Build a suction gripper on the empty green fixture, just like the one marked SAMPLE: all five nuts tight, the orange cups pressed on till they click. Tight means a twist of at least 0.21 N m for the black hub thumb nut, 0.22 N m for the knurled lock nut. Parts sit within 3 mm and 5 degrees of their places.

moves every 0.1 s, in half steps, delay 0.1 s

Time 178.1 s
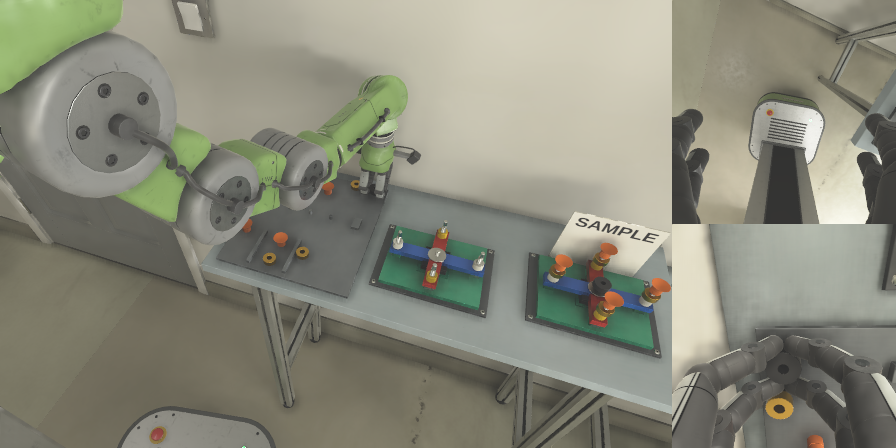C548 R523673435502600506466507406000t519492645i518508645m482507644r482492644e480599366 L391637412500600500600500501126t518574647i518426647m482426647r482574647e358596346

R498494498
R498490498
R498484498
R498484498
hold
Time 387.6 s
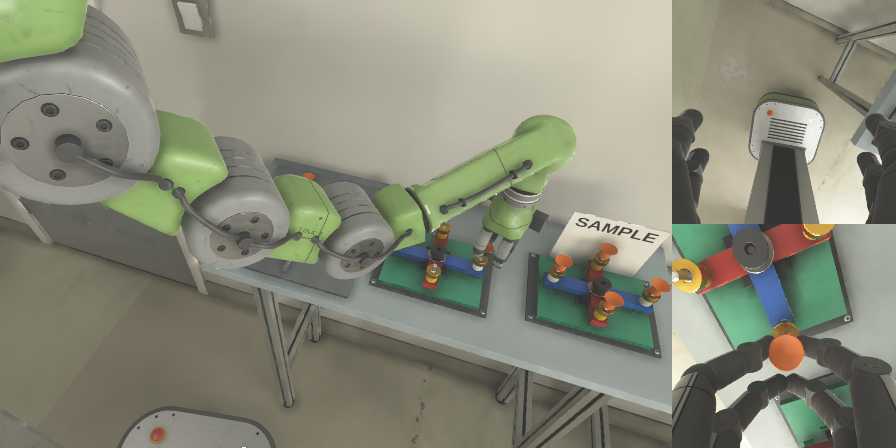C548 R571655372500600500564500577011t519489646i518516646m482508646r482496646e501603340 L391637412500600500600500501126t518574647i518426647m482426647r482574647e358597346

R498502498
R496504499
hold
R498504500
hold
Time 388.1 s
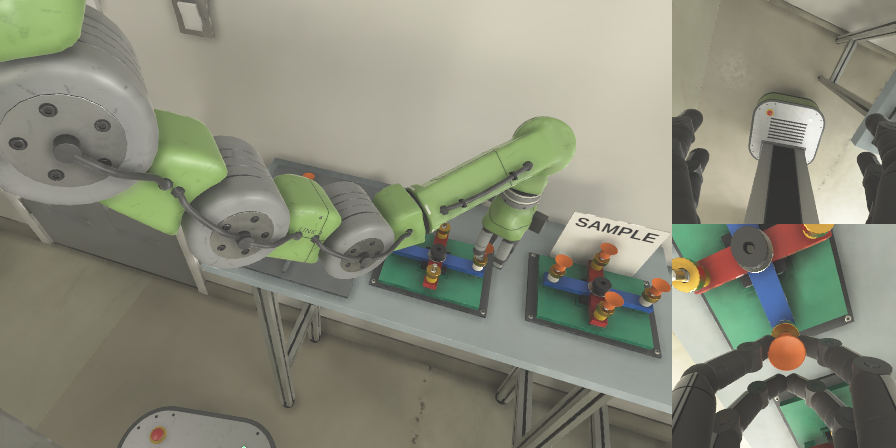C548 R571656372500600500564500577012t519488647i518516646m482508646r482496646e501603341 L391637412500600500600500501126t518574647i518426647m482426647r482574647e358597346

hold
R498500498t500508496i500489496m500488494r500512494
R498502498t500517492i500477490m500476487r500523487
R498506498t500525486i500465480m500465477r500534476
R498508500t500526485i500463478m500464475r500536474
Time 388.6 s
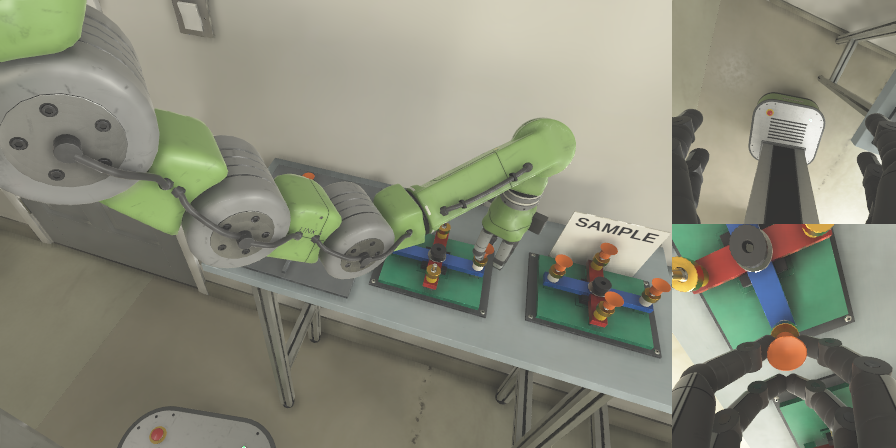C548 R571657372500600500564500577011t519488646i518516646m482507646r482496646e501603340 L391637412500600500600500501126t518574647i518426647m482426647r482574647e358597346

R498510500m500464475r500536473
R498512498t499527484i500464479
R498516498
R498518498t500526485
R498518498
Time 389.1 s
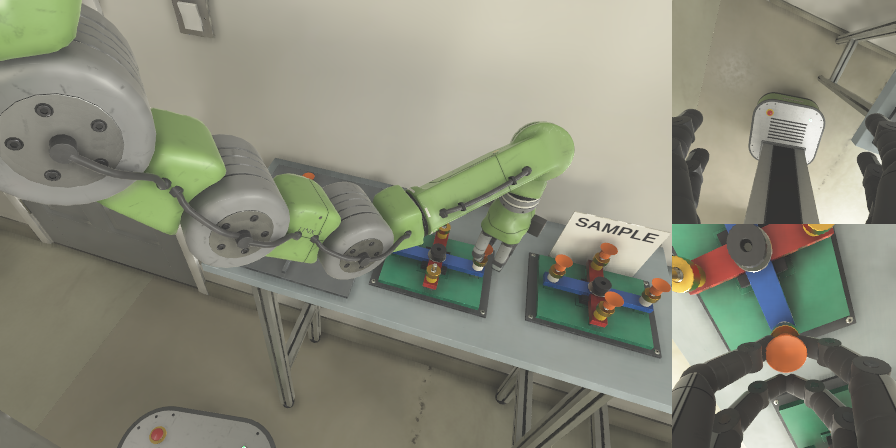C548 R571658372500600501564499577010t518489646i518515645m482506646r482497646e501603340 L390637412500600500600500501126t518574647i518426647m482426647r482574647e358597346

R498514498
R498508498
R498500500
R498494500
R498490498
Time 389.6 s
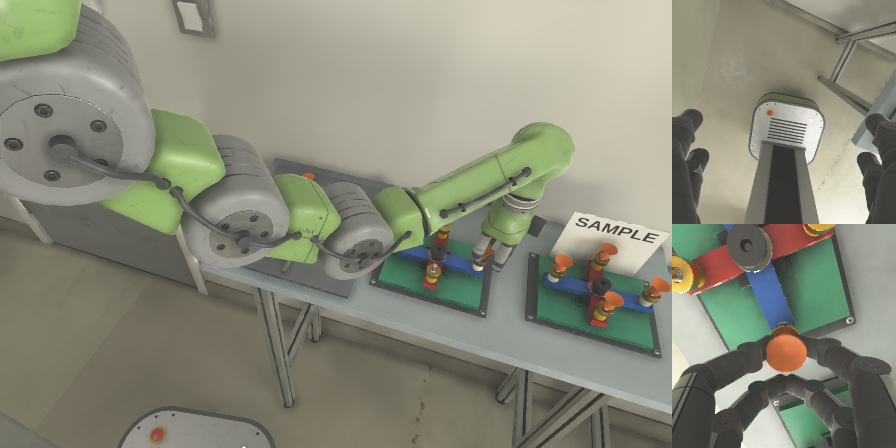C548 R571658372500600501564499577010t519488646i518515645m482506646r482497646e501603340 L391637412500600500600500501126t518574647i518426647m482426647r482574647e358597346

R498490498
hold
hold
R498496500
R498498500t499520490i500472486m500472483r500528482
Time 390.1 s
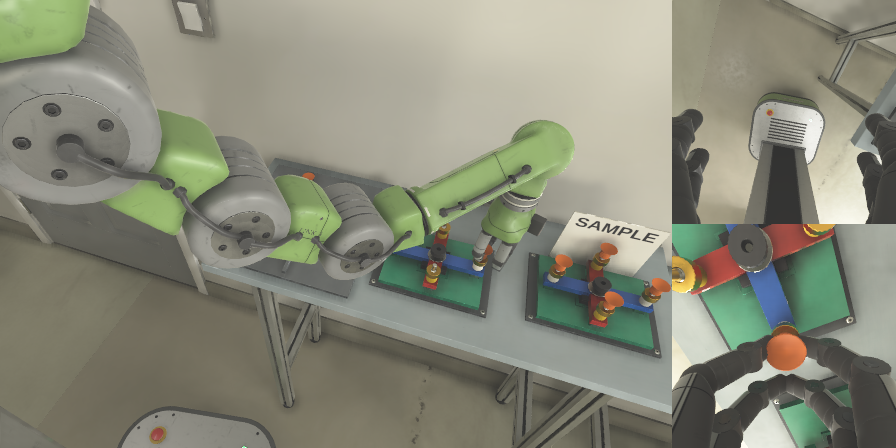C548 R571657372500600500564500577011t519488646i518515645m482506646r482497646e501603340 L391637412500600500600500501126t518574647i518426647m482426647r482574647e358597346

R498498498t500507497i500490496m500490495r500511495
Rt500499500i500501500m500501500r500499500
Ri500501500m500501500r500499500
Rt500499500i500501500m500501500r500498500
Rt500499500i500502500m500501500
Rt500495500i500506500m500506500r500494500
Rt500487499i500512500m500515500r500482500
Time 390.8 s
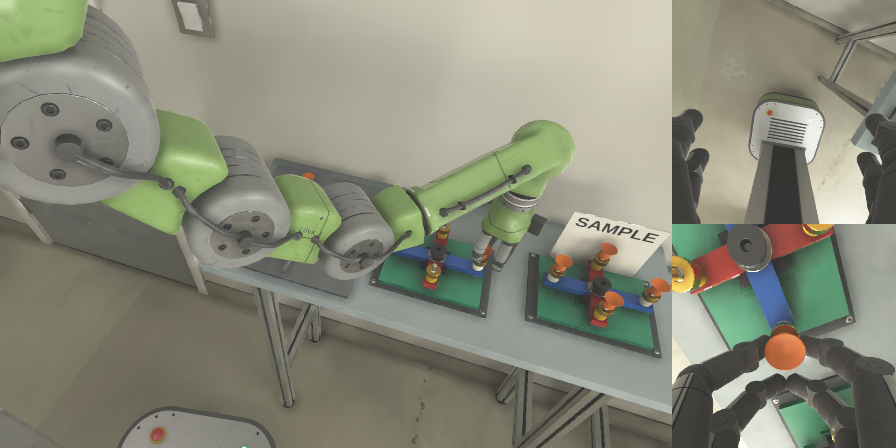C548 R571657372500600500564500577016t519485646i518518646m482509646r482494646e501603340 L391637412500600500600500501126t518574647i518426647m482426647r482574647e358597346

Rt500487500i500512500m500516500r500480500
Rt500493500i500507500m500513500
Ri500502500
Ri500498500
R496496499
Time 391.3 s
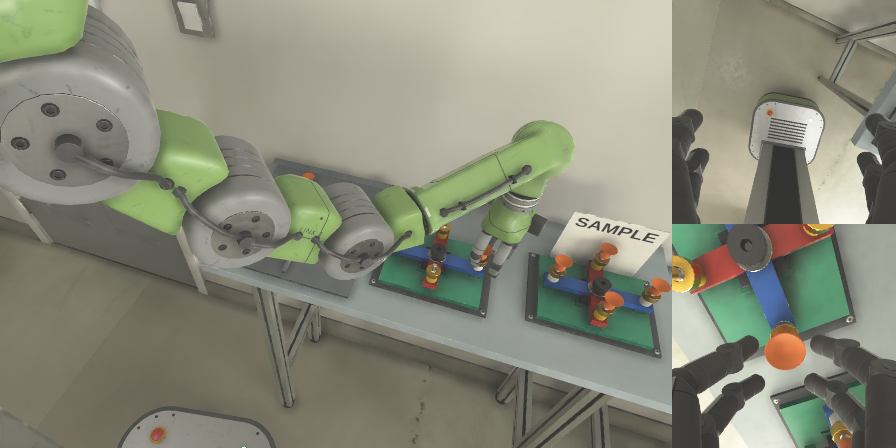C548 R571657372500600500564500577040t519473646i518529646m482526646r482474646e501603340 L391637412500600500600500501126t518574647i518426647m482426647r482574647e358597346

R496482499
R491466505
R474454520500498500500
R453454536
R432472553500496500500
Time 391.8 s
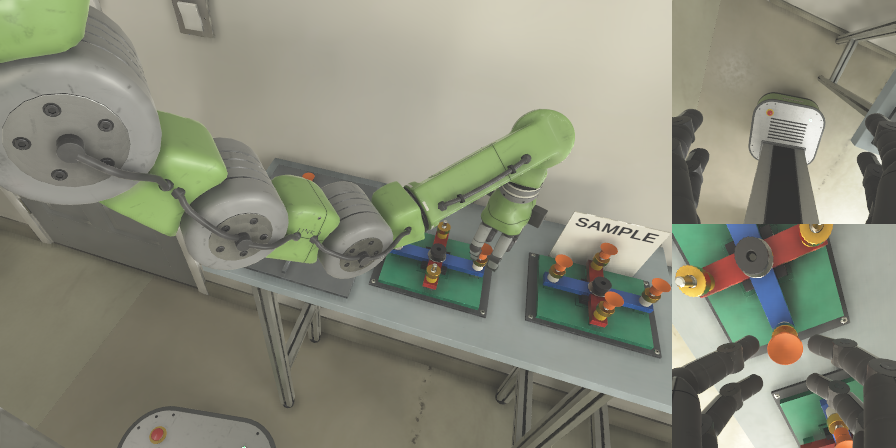C548 R568651375500600501564499577038t519473646i518527646m482527646r482473646e499603342 L391637412500600500600500501126t518574647i518426647m482426647r482574647e358597346

R420492563500496500500
R413506568500494502500
R415510568500494502500
R415514568500494502500
R415514566
